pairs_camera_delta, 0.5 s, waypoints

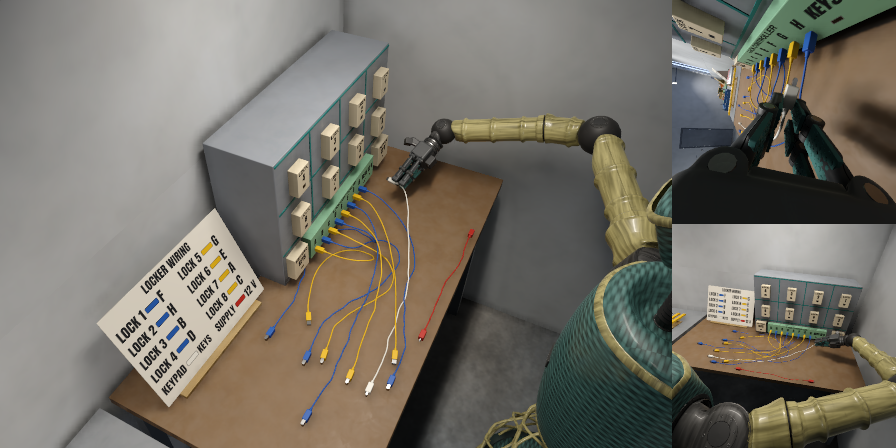R 219 -145 1792, -65 75 -13, 27 39 88, 14. Base. Camera 1265, 0 -71 -71

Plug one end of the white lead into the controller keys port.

position x=-29 y=+6 z=+48 rotation rx=-18.6 ry=-15.8 rz=+1.2 grip=-14 | base forward=+0 left=+0 turn_left=+0.0
